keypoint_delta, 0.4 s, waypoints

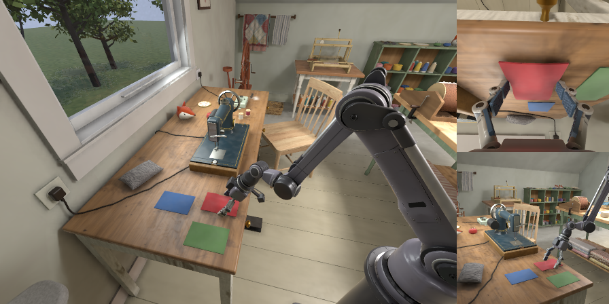R -17 627 482, -48 87 11, -23 0 -97, 88. Camera 640, 0 61 79, 100 0 0

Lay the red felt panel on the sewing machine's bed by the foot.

R499477500500499497502501506
